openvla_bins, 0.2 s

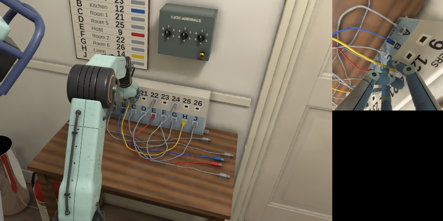R -155 -43 1273, 4 46 89, 20 -88 44, 15, tips 0 26 112, 11 0 147, -11 0 146. Base. Camera 843, 6 -82 -57

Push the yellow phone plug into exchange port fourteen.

129 127 129 128 128 128 29 128 128 127 131 132 128 127 131 129 128 128 128
